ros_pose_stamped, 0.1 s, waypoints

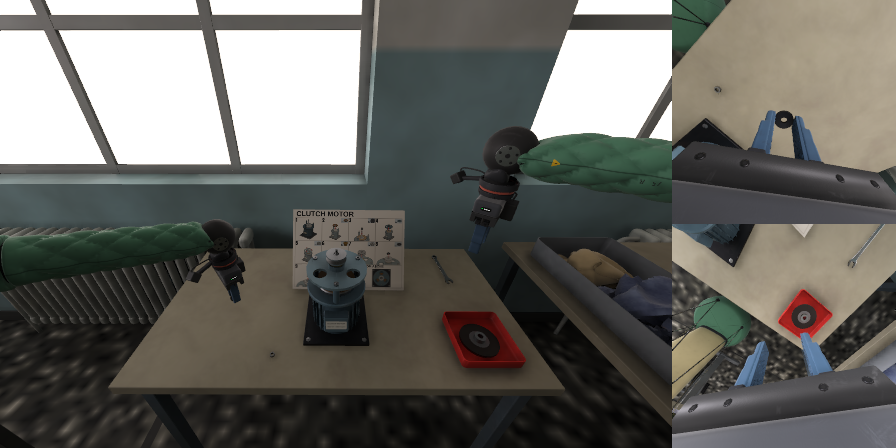R 634 -327 372, 0 0 -100, 77 -64 0, 46. L 694 303 141, 1 0 -100, 77 64 0, 25. Base. Head 0 30. Camera 153 0 705, 86 0 -51, 0 -100 0
right_pose: {position: {x: 0.6341, y: -0.3274, z: 0.3722}, orientation: {x: -0.906, y: -0.423, z: 0.001, w: 0.000}}
right_gripper: {position: 0.0463}
left_pose: {position: {x: 0.6940, y: 0.3032, z: 0.1406}, orientation: {x: 0.424, y: 0.906, z: -0.001, w: 0.003}}
left_gripper: {position: 0.0248}
base: {forward: 0.0000, left: 0.0000, turn_left: 0.000}
head: {pan: 0.001, tilt: 0.525}

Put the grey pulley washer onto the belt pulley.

right_pose: {position: {x: 0.6344, y: -0.3285, z: 0.3717}, orientation: {x: -0.906, y: -0.423, z: 0.001, w: 0.000}}
left_pose: {position: {x: 0.6956, y: 0.2904, z: 0.1758}, orientation: {x: 0.440, y: 0.898, z: -0.001, w: 0.003}}
left_gripper: {position: 0.0003}
head: {pan: -0.016, tilt: 0.533}
